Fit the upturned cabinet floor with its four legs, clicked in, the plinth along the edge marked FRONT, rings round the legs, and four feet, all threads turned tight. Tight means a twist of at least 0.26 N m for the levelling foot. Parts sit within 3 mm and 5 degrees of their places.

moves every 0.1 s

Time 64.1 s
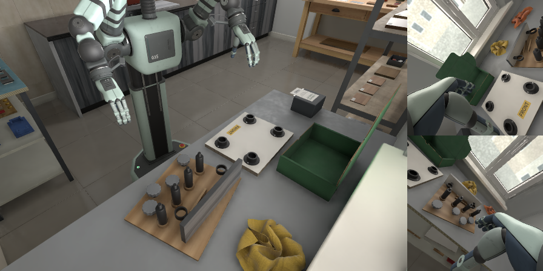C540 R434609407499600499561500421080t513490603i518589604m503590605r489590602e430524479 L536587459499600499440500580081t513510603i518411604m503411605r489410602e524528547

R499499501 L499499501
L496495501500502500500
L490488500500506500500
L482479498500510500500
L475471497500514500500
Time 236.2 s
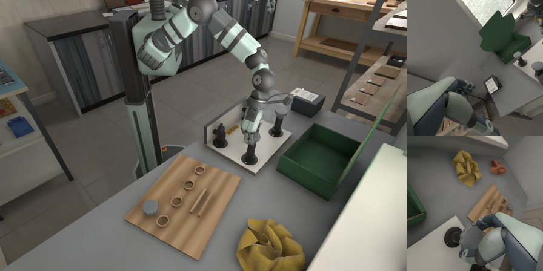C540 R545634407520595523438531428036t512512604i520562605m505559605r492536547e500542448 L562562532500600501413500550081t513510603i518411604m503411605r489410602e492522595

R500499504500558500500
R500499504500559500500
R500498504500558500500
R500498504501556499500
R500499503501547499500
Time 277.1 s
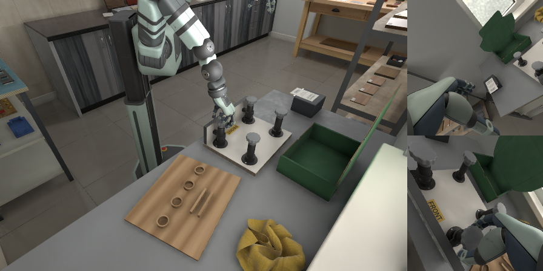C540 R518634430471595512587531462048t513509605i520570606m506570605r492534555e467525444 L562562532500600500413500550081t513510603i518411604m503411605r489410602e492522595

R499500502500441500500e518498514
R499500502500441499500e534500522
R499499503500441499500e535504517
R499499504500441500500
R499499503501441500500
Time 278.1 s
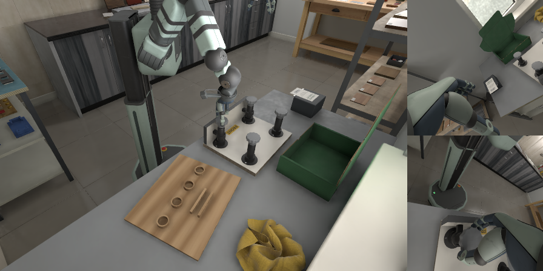C540 R518634429506595470482531593048t513509605i520570606m506570605r492534555e490530455 L562562532500600501413500550081t513510603i518411604m503411605r489410602e492522595

R498500501500441500500
R498500501500442500500
R498500500500448500500
R498499500500460499500t499501500e521515532
R499499501501475499500e519516526
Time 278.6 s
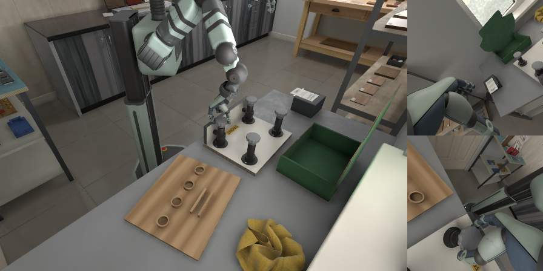C540 R518634430528595486416531544049t513508605i520570606m506570605r492534555e503536472 L562562532500600500413500550081t513510603i518411604m503411605r489410602e492522595

R499499501500489500500
R499500500500497500500
hold
hold
hold
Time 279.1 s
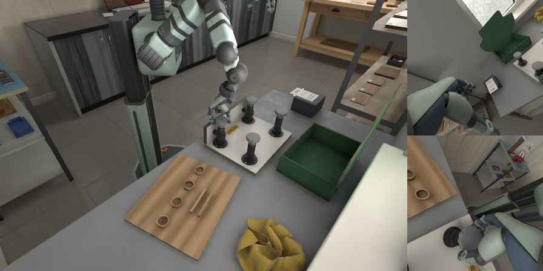C540 R519634430528595488413531539048t512509605i520570606m506570605r492534555e506539476 L562562532500600501413500550081t513510603i518411604m503411605r489410602e492522595

R499499499500502500500t500502500i500499500m500498500
R499500498500503500500t500505500i500495500m500495500
R499500498499503500500m500495500
R499500499499503500500t501499500i500495500m500495500
R499499501500503500500i500494500m500495500
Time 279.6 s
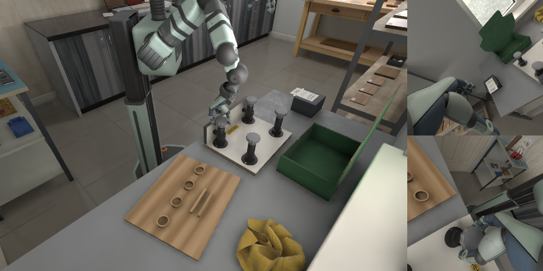C540 R519634429527595486415531543041t512510605i520564606m505564605r492534555e506539475 L562562532500600500413500550081t513510603i518411604m503411605r489410602e492522595

R499499501500503500500i500494500m500495500
R499499501500503500500i500499500m500495500
R499499501500505500500m500495500
R500499501500514500500t500502500i499497500m500499500
R500499501500526500500t500508500i499494499m500497499
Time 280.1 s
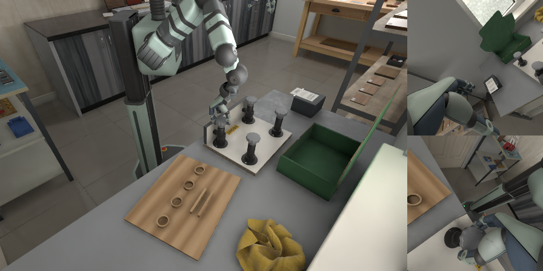C540 R518634429524595482424531557039t512510605i520562606m506560606r492534555e505538472 L562562532500600500413500550081t513510603i518411604m503411605r489410602e492522595

R500499501500541499500t501514499i499491499m499495498r500500497
R501499501500553499500t501515498i499491498m499493497
R501499502500559500500t502514498i499491498
R501498501500560500500t502515497i498490497m500491497r500500498
R502498501500560500500t502516497i498490498r500500498
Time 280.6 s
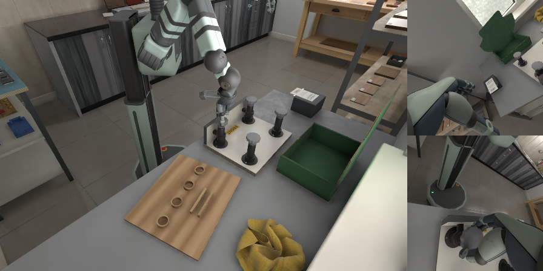C540 R518635429502595469496531595035t512512604i520561605m505560605r492534552e493532457 L561562532500600500413500550081t513510603i518411604m503411605r489410602e492522595

R501498501500560500500r500500498
R501498501500559500500i499491498r500500498
R500498500500560500500
R500498500500560500500r500501498
R499498499500559500500
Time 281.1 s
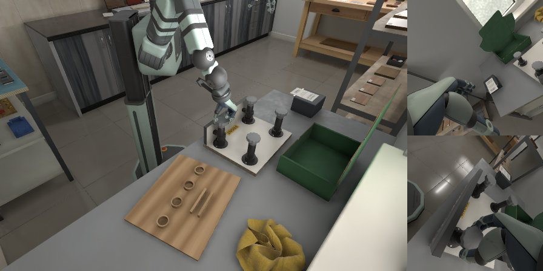C540 R518635429472595488588531537035t512512604i520561605m505560605r492535549e483527454 L562562532500600501413500550081t513510603i518411604m503411605r489410602e492522595

R499498499500559500500
R498498499500559500500
R498498500500560500500r500501499
R497498500501559500500
R497498500501559500500
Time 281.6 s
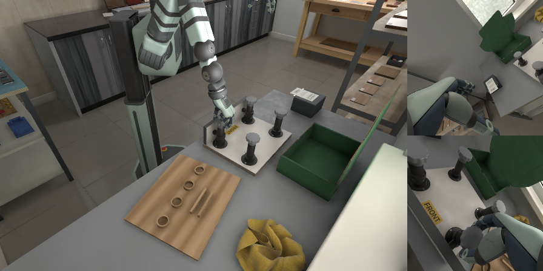C540 R518635429476595520573531439035t512512604i521561605m505560605r492536547e484524464 L562562532500600501413500550081t513510603i518411604m503411605r489410602e492522595

R497498500500560500500
R497498501500559500500
R497499501500560500500
R498499501500560500500
R498498501500561500500
